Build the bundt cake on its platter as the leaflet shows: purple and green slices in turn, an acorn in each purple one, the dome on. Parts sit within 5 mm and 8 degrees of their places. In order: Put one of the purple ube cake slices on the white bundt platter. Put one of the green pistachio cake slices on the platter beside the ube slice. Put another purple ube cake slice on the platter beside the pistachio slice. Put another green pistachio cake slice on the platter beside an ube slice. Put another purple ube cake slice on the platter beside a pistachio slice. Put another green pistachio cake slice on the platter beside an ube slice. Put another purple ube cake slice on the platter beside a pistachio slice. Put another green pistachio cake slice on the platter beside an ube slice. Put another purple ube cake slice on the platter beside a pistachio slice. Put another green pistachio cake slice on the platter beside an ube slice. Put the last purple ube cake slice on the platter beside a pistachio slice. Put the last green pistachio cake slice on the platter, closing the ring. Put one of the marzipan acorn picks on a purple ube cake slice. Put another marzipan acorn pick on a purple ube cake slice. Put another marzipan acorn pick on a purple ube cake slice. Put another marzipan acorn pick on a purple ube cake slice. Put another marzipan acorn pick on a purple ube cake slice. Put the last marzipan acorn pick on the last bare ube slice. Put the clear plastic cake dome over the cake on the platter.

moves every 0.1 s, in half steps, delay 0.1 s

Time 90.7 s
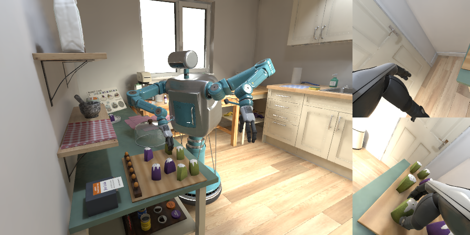C518 R485628501500600500532500405045t515517624i524577625m507577625e421563567 L582589448500600500496500600096t515512623i521394624m504394625e630516521

R497452500
R485422504500504500500
R467408508500508500500
R432420515500512500500e460442545
R401446519500518500500e454456563
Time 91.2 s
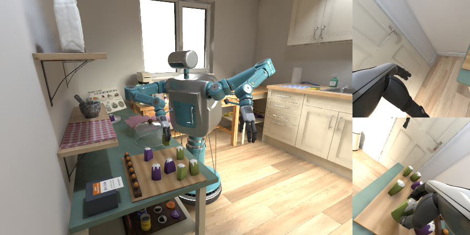C518 R480611502500600499528499404043t515518624i523576625m507576625e418555570 L582589448500600500496500600096t515512623i521394624m504394625e630516521

R383472524502522501500e450478578
R378490527502522501500t501510498i500494499m500494498e454494580
R378500532500522500500e459496584
R380500536500524500500
R384498544500526500500
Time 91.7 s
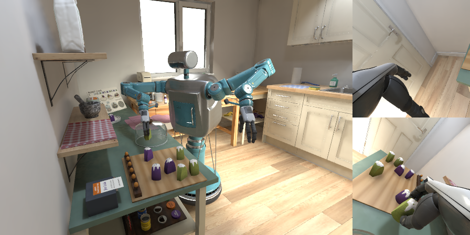C518 R449606509500600499508499400042t515519624i524575625m507575625e405549590 L581589448500600500496500600096t515512623i521394624m504394625e630516521

R388500554502528501500
R394500566502530501500e484496593
R402500577500530500500e490496602
R411498588500530500500e498500605
R421500598502532501500e505504608
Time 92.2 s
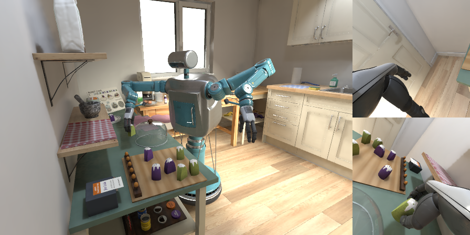C518 R418606529500600499479499402041t515519624i524575625m507575625e399549622 L582589448500600500496500600096t515512623i521394624m504394625e630515521

R432500604502532501500e514504612
R440500609500532500500
R449500614500532500500
R452500616502532501500
R455500616503532500500
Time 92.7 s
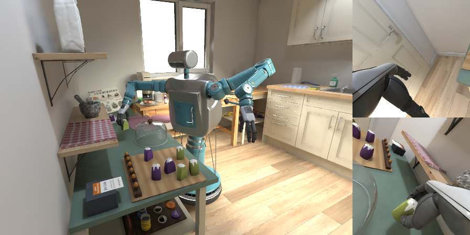C518 R403606555500600499453499412041t515519624i524575625m507575625e405550647 L582589448500600500496500600096t515512623i521394624m504394625e630515521

R454500617501532498500
R454500617500532500500
R452500616502532501500e573512583
R450500615503532500500e574514569
R447500613501534498500e570514556
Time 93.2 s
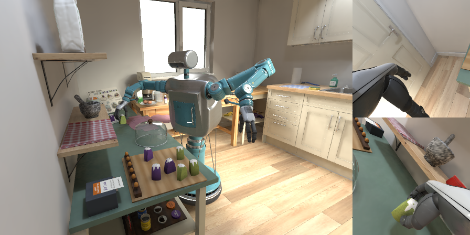C518 R390606587499600500429499429041t515519624i524575625m507575625e422552674 L582589448500600500496500600096t515512623i521394624m504394625e630515521

R443500612500534500500
R441500611500534500500
R440500609502534501500
R437500610502534501500e541506522
R437500610502534501500e529508514
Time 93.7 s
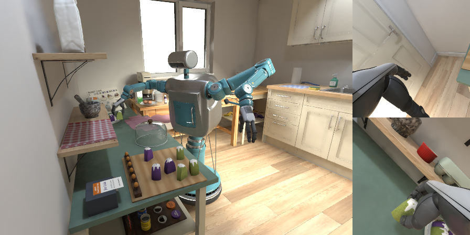C518 R374606617500600500411500455041t515519624i524575625m507575625e439554686 L582589448500600500496500600096t515512623i521394624m504394625e630515521

R440500609500534500500e522502511
R440498609500532500500e515502506
R441498611502532501500e506502502
R441500611502532501500e500502500
R443498612502534501500e494496498
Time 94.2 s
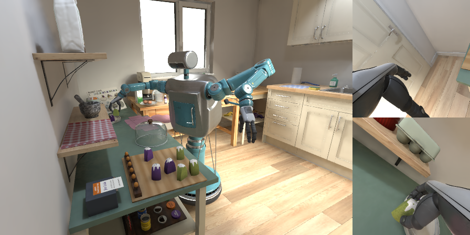C518 R358606647500600500401500484041t515519624i524575625m507575625e445555688 L581589448500600500496500600096t515512623i521394624m504394625e630516521

R446500607502532501500e483502493
R449500597502528501500
R460500572502522501500
R471498546502514501500
R483498523502508501500
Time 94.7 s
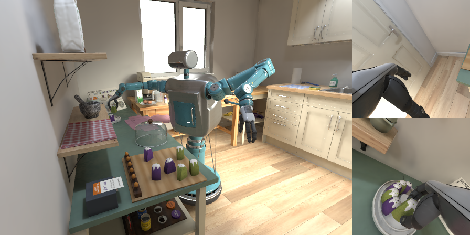C518 R345606671500600499400500509041t515519624i524575625m507575625e441555687 L582589448500600500496500600096t515512623i521394624m504394625e630515521

R491500508
R496500502
hold
Rt500510499m499495500
hold
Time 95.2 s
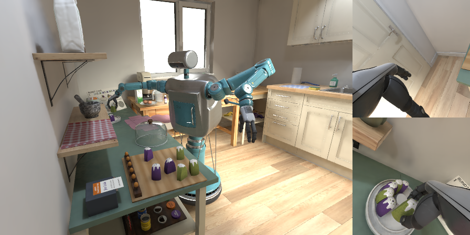C518 R344606674500600500401500512041t515519624i524575625m507575625e439555686 L582589448500600500496500600096t515512623i521394624m504394625e630515521

hold
R497516500500500497500
R494534501499500494500
R496552499
R498562499
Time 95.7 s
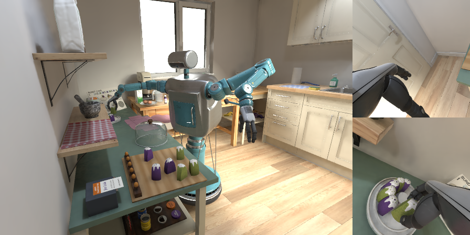C518 R343613674502600500401502512041t515519624i524575625m506575626e437555685 L582589448500600500496500600096t515512623i521394624m504394625e630515521

R498564499
R497560498e484512491
R497544498
R498528499t500507499i500496500m500496499
R500514500t500502500i500499500m500499500
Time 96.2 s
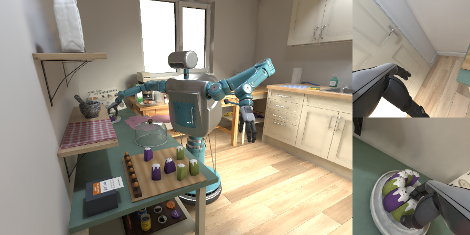C518 R342626673502600500401502512041t515519624i524575625m506575626e434557683 L581589448500600500496500600096t515512623i521394624m504394625e630516521

R500506500t500499500i500501500m500501500
Rt500499500i500502500m500502500
Rt500499500i500502500m500502500
Rt500498500i500503500m500503500
Rt500494500i500506500m500505500
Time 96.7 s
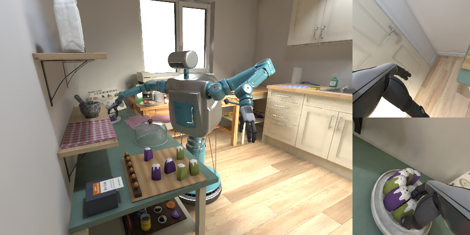C518 R342627673502600500401502512046t515517625i524577625m506577626e434557683 L582589448500600500496500600096t515512623i521394624m504394625e630516521

Rt500494500i500507500
Rt500496500i500504500
R500496500i500501500
R500476500t500498500i500501501m500503500
R502454497i500501501
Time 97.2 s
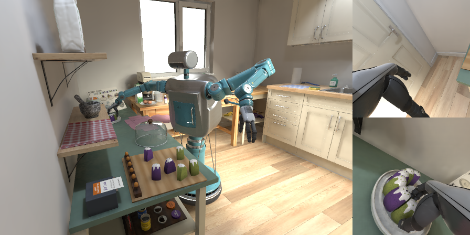C518 R342625673502600500401502511057t515511625i524583625m506582626e434557683 L582589448500600500496500600096t515512623i521394624m504394625e630516521

R513434482500496500500i500501500
R526426462501492498500
R542450429503484500500e530496517
R552480402503478500500e523506512
R556496390501476498500
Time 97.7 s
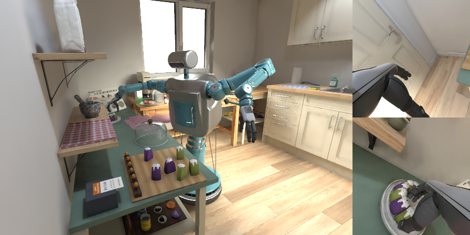C518 R349611662502600501400502503060t515510625i524584625m506585626e440555686 L582589448500600500496500600096t515512623i521394624m504394625e630515521

R557502388501476498500
R557502388500476500500
R559500389500476500500e492498497
R563500390501476498500e483506490
R565502391501476498500
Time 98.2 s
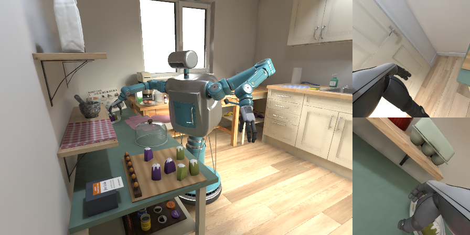C518 R365611632501600503402501481060t515510625i524584625m506585626e441554687 L582589448500600500496500600096t515512623i521394624m504394625e630515521

R564502393503474500500
R564500393502474501500
R562500392500476500500
R560500391501476498500
R554500389503474500500
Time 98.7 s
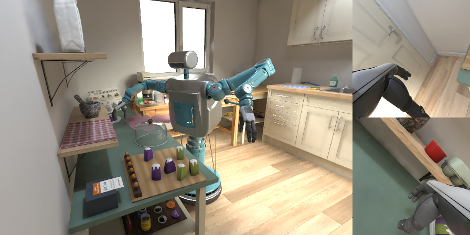C518 R382611603499600505409501459060t515510625i524584625m506585626e431553681 L582589448500600500496500600096t515512623i521394624m504394625e630516521

R551500386502474501500
R545500384500476500500
R541500384500476500500
R537500381502476501500e432492393
R536500380500476503500e442486383
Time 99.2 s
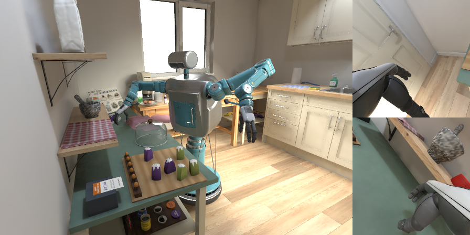C518 R394611572497600507421502439060t515510625i524584625m506585626e411553660 L582589448500600500496500600096t515512623i521394624m504394625e630516521

R533498380500478503500e453486381
R536500383502478501500e465490382
R539500382499478502500e477494382
R545500384499478502500e488496385
R554500389500478503500e498498384
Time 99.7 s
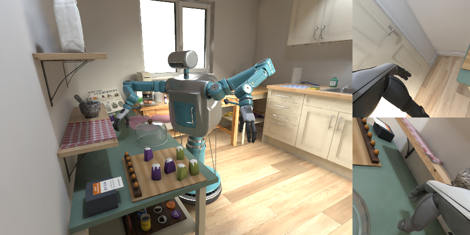C518 R404611540494600507435501424060t515510625i524584625m506585626e400550628 L582589448500600500496500600096t515512623i521394624m504394625e630515521

R565500394500478503500e507500389
R577500402499478502500e516500393
R585500411499480502500e523500398
R594498423500480503500e529502402
R602498431500482503500e536502407
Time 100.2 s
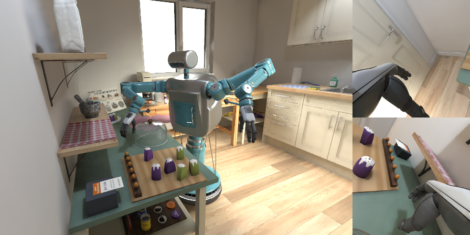C518 R427611512490599507453501412060t515510625i524584625m506585626e404549592 L582589448500600500496500600096t515512623i521394624m504394625e630515521

R608500440499482502500e542502412
R612500448499484502500e549504417
R612500456499484502500e554504420
R607502462500486500500e555506429
R585508473500488500500e547508445
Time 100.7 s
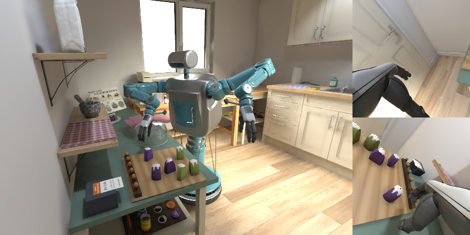C518 R454611499488599505465500406060t515510625i524584625m506585626e415550573 L582589448500600500496500600096t515512623i521394624m504394625e630515521

R556510481
R530508490500496500500
R514504495
hold
hold
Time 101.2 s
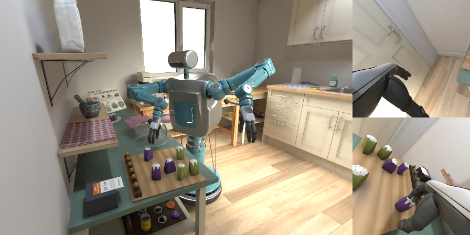C518 R465613496487599505470501405060t515510625i524584625m506585626e423552564 L582589448500600500496500600096t515512623i521394624m504394625e630515521

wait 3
R489502487
R478502472499500502500
R469502458
R465500450
R469500458
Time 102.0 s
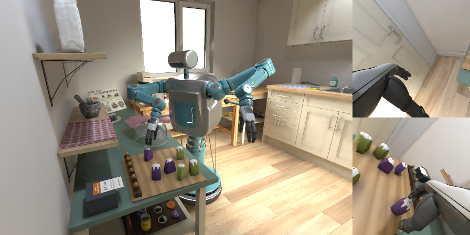C518 R461613490487599504470500405060t515509625i524584625m506585626e424552564 L582589448500600500496500600096t515512623i521394624m504394625e630515521

R480500470e506496495
R487500483
R493500492
hold
hold
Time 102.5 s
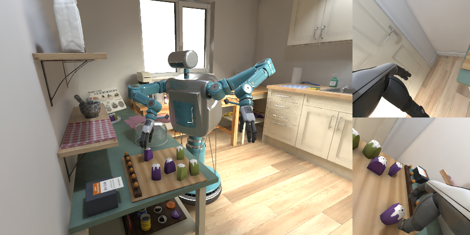C518 R455614483487599504470500405060t515509625i524584625m506585626e425552562 L582589448500600500496500600096t515512623i521394624m504394625e630515521

hold
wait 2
R500516500
R501536498
R501552498
R500560500t500502500i500497500m500497500
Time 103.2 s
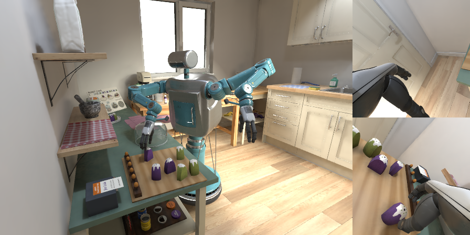C518 R456619483487599504470500405060t515509625i524584625m506585626e426557562 L582589448500600500496500600096t515512623i521394624m504394625e630515521

R500550500t500504500i500495500m500495500
R500534500i500495500m500495500
R500518500t500504500i500495500m500494500
Rt500504500i500495500m500494500
Rt500499500i500495500m500494500
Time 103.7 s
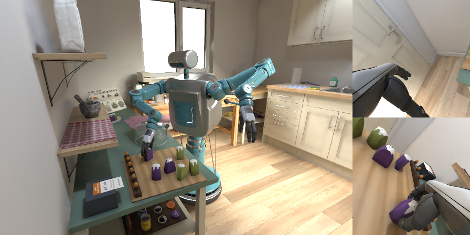C518 R456628483487599504470500405051t515513625i524579625m506579626e427562562 L582589448500600500496500600096t515512623i521394624m504394625e630515521

Rt500501500i500499500m500499500
Rt501506499i500499500m500498499
Rt501511499i499498500m500498499
Rt501512498i499496499m500496498
Rt501512499i499493499m500494499
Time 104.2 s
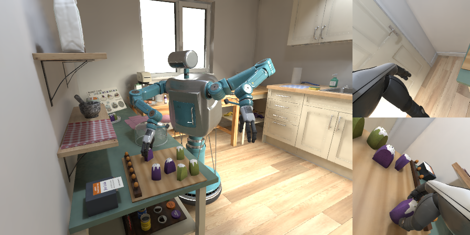C518 R456628483487599504470500405047t515514624i524577626m506576626e427562562 L582589448500600500496500600096t515512623i521394624m504394625e630515521

R500496500m500493499e498492499
R499476502t500510499e494480501
R495450504498502499500e489468505
R481424519498504499500e473454520
R466414540500504500500e458446536
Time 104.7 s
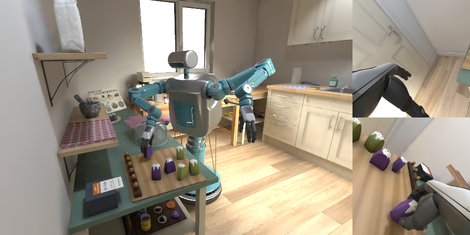C518 R455621484487599504469499405044t515516624i523575625m506574626e426558562 L582589448500600500496500600096t515512623i521394624m504394625e630515521

R444426563502508501500
R426446580502510501500
R417468590500512500500
R413486595501512498500t500511498i500494499m500494498e439486599
R413496598503512500500e449488604
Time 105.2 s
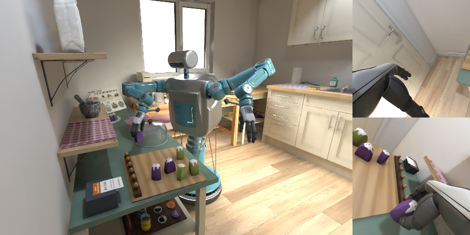C518 R437606503487599504461499408043t515517624i523575625m506574626e411548579 L582589448500600500496500600096t515512623i521394624m504394625e630515521

R417500600503514500500e457494612
R422500604500514500500e468498615
R425502606502514501500e476502621
R429502607503514500500e486504624
R434502610503514500500e498504625
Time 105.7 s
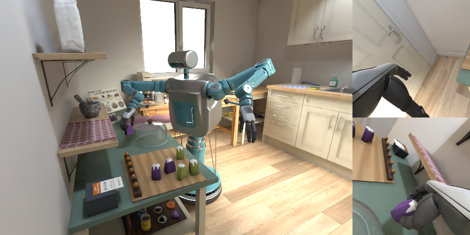C518 R416606530488599506450499413041t515518624i524574625m506573625e400547610 L581589448500600500496500600096t515512623i521394624m504394625e630515521

R437502613502514501500e509508630
R440500612500514500500e523510628
R444500613500514500500e535512628
R446500614501514498500
R446500617503514500500
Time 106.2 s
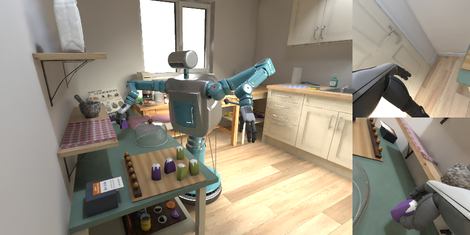C518 R398606564489599507438499421041t515518624i524574625m506573625e407550652 L582589448500600500496500600096t515512623i521394624m504394625e630515521

R446502617502514501500
R448502615500514500500
R446500617501514498500e579518588
R446500617503514500500e578520572
R445500616502516501500e577516561
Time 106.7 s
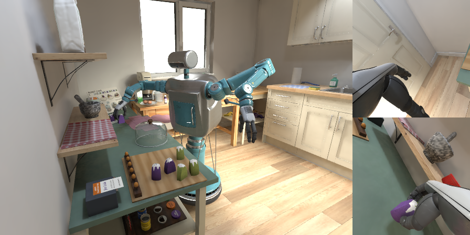C518 R385606593490599509430500429041t515518624i524574625m506573625e423554674 L582589448500600500496500600096t515512623i521394624m504394625e630515521

R446500614500516500500e569508548
R445500616500514500500e563508539
R445500616500514500500e552504528
R445502616502514501500e542504521
R443500615502514501500e528500513
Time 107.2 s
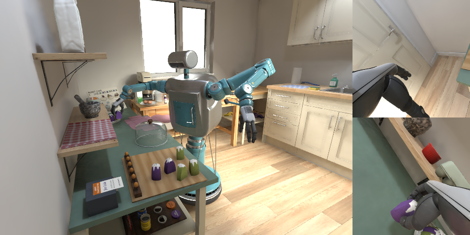C518 R369607627492599510420500440041t515518624i524574625m506573625e443557688 L582589448500600500496500600096t515512623i521394624m504394625e630515521

R443500615502514501500e517500507
R443500615500514500500e508504503
R445500616500516500500e504508501
R446500614502516501500
R446500614502514501500
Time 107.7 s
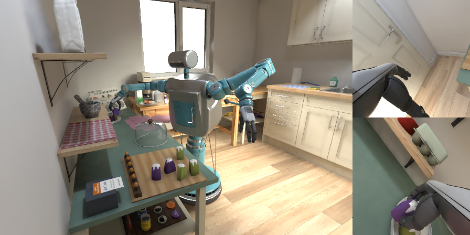C518 R354607658494599511413500451041t515518624i524574625m506573625e445558688 L582589448500600500496500600096t515512623i521394624m504394625e630515521

R448498611502512501500
R452500603502512501500
R463500577502510501500
R475500551502508501500
R487500528
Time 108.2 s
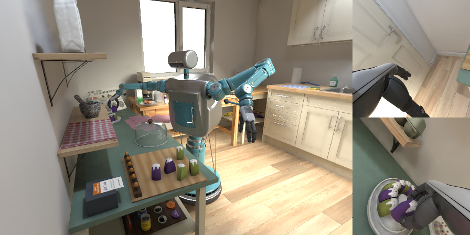C518 R343607680494599512409500459041t515518624i524574625m506573625e439557686 L582589448500600500496500600096t515512623i521394624m504394625e630515521

R495500511
hold
hold
R500500500
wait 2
R497504498501500498500
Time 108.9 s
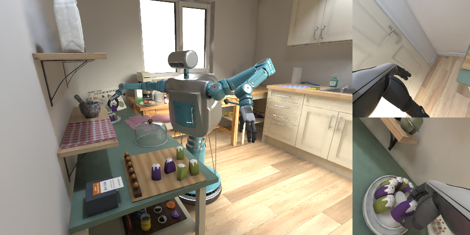C518 R342607683494599512408500461041t515518624i524574625m506573625e437557685 L582589448500600500496500600096t515512623i521394624m504394625e630515521

R494510495505498496500
R494520495
R497532498e495514496
R498544499
R500554500
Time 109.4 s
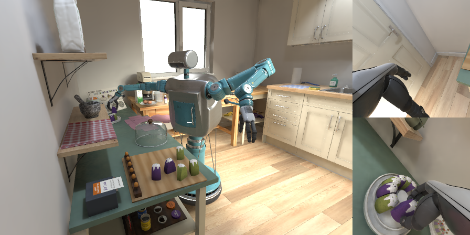C518 R341613682496599515408502460041t515518624i524574625m506573625e435558683 L582589448500600500496500600096t515512623i521394624m504394625e630515521

R500558497
R498554496
R498540499
R498524499t500507499i500496499m500496499
R500512497t500502500i500499500m500499500
